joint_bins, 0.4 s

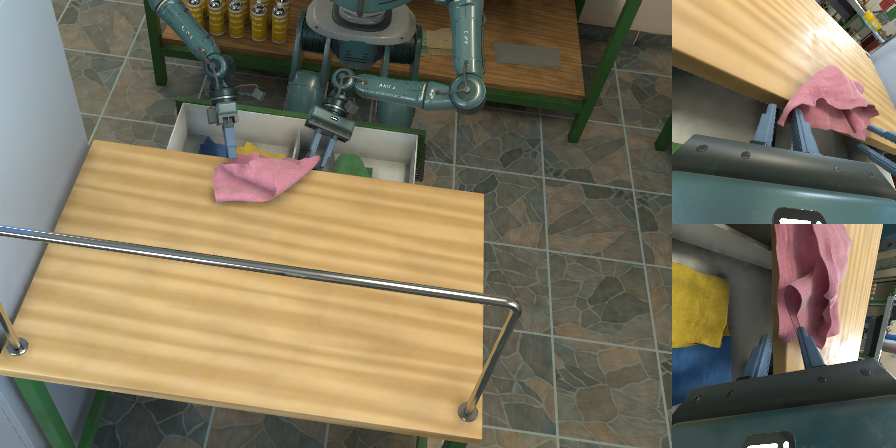R joints 56 74 -88 122 20 -35 152, 468 -261 804, 70 25 -67, 63 23 74, 36. L joints 58 13 -102 108 -8 -84 -63, 449 -56 801, 86 -20 -47, -3 -94 34, 23. Torso joints 337. Base. Camera 1728 38 2210, -61 -1 -79, -11 99 7

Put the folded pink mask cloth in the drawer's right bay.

127 128 128 127 127 129 128 84 128 127 128 127 129 128 127 30 128 128 128 128
